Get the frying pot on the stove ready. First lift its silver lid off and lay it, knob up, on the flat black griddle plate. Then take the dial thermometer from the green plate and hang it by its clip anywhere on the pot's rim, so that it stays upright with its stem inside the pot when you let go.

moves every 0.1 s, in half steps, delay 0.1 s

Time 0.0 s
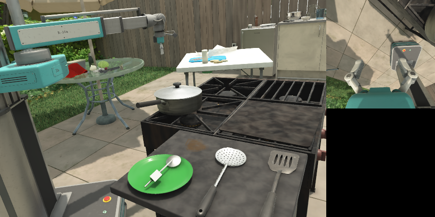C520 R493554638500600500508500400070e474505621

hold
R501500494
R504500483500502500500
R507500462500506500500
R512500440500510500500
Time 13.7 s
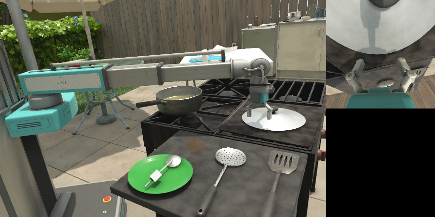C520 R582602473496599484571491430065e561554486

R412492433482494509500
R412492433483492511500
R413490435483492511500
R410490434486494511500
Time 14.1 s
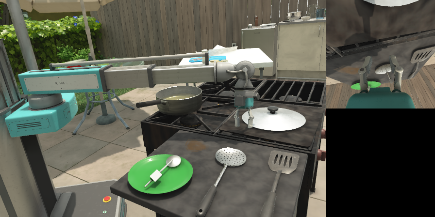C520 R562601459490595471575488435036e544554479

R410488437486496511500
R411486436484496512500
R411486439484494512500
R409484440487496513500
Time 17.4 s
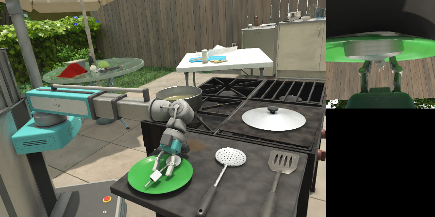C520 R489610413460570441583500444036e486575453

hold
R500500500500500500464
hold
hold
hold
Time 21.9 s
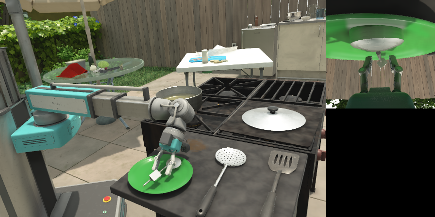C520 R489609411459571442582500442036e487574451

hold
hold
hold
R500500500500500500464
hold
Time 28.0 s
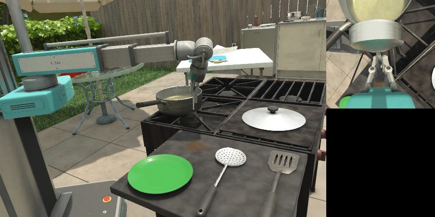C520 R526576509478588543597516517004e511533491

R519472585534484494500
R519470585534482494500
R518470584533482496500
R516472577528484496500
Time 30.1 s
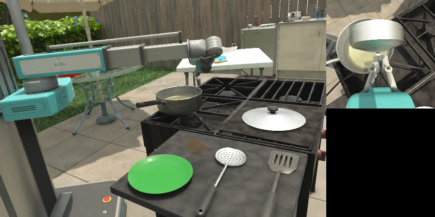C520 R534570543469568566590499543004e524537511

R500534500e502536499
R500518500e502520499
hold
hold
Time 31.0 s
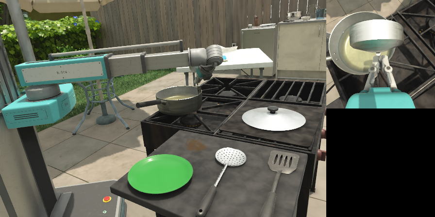C520 R534577542469568567590499543004e524544511

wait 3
R500502500
R500510500e502510499
R500514500e502516499
R500510500e502512499
Re502504499
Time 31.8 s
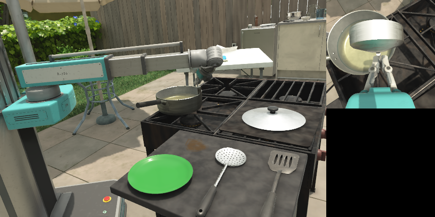C520 R534579542469568566590499543004e524546511

hold
hold
R499502498
R499512498e502514499
R500526500e502528499
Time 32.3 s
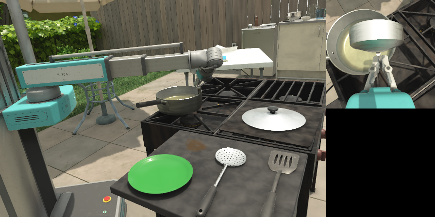C520 R534580542469568566590499543004e524546511

R501536502e502536499
R500532500e502534499
R500518500e502518499
hold
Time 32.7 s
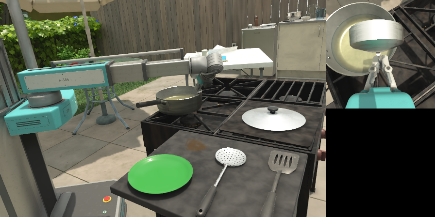C520 R534586542469568567590499543004e524553511

hold
R500500500500500500522
hold
hold
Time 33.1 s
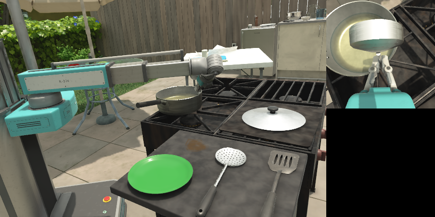C520 R534587542469568567590499543005e524553511

hold
hold
hold
R500500500500500500540
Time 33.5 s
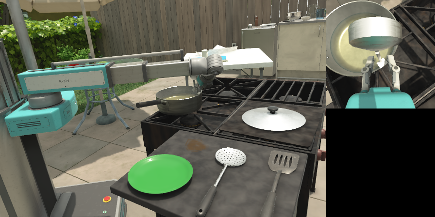C520 R534587542469568567590499543028e524553511

R504500495500502500540
R509500487500502500540
R514500474500502500537
R520500461
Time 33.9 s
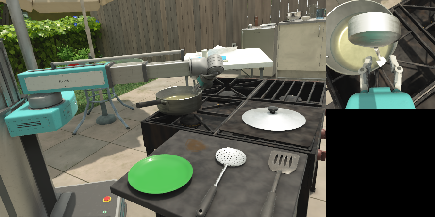C520 R535587541470568567591499542040e525553510

R524498449
R525500439500498500500
R521500444
R517500456
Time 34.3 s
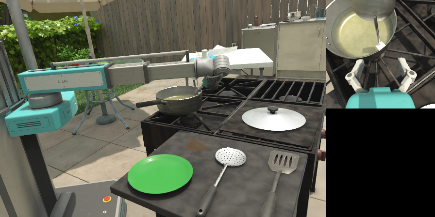C520 R540587531470568567591499542070e530553500

R512500471
R510500482
R503498491
hold
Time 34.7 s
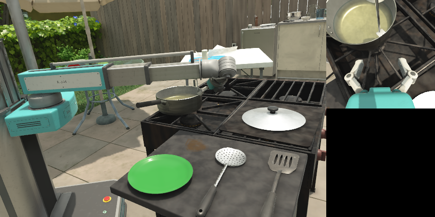C520 R543587523469568567591499542070e533553494

hold
hold
R500500500
hold
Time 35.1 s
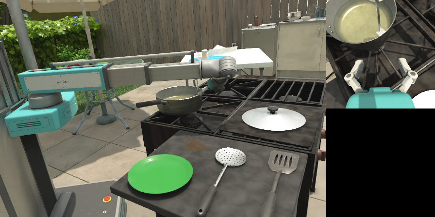C520 R543587523469568567591499542070e533553494

hold
hold
hold
hold
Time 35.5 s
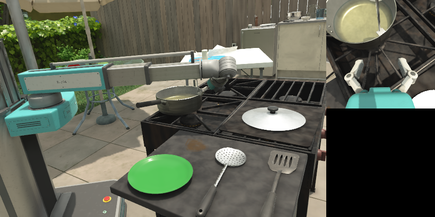C520 R543587523469568567591499542070e533553494

done
